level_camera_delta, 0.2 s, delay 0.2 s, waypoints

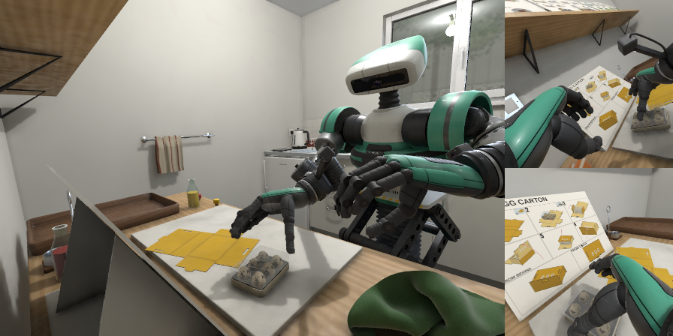R 7 215 439, -39 68 -63, -91 -19 36, 96, tips 15 -12 123, 21 106 124, 4 106 125, -12 107 122, -28 104 102. L 145 133 323, -64 76 13, 75 65 -9, 41, tips 15 -19 124, 21 -75 125, 4 -75 125, -12 -76 122, -28 -78 109. Base. Camera 1162, -1 16 99, 100 5 0

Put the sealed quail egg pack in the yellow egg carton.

R492505502495520492500t500500500i500500500m500500500r500500500l500500500 L500505499496503501501t500500500i500500500m500500500r500500500l500500500 B500500500
